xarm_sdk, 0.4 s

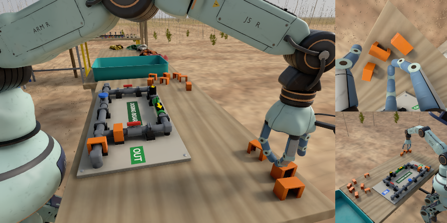R 520 -397 888, 1 0 -100, -99 15 -1, 49, tips 0 -79 147, 8 5 146, -8 5 146. Base. Camera 106 -597 1197, 44 79 -43, 87 -49 -1
arm.set_servo_cartesian([519.7, -397.0, 888.0, -179.6, 0.2, -98.7])
arm.set_gripper_position(294)
arm.move_thumb(0.0, -78.7, 146.7)
arm.move_index(8.0, 5.0, 146.3)
arm.move_middle(-8.2, 4.7, 146.4)
base.move(0.0, 0.0, 0.0)

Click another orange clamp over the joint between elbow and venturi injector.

arm.set_servo_cartesian([520.0, -395.9, 871.2, -180.1, 0.1, -98.7])
arm.set_gripper_position(297)
arm.move_thumb(0.0, -79.3, 146.1)
arm.move_index(8.1, 5.0, 146.3)
arm.move_middle(-8.1, 4.6, 146.4)
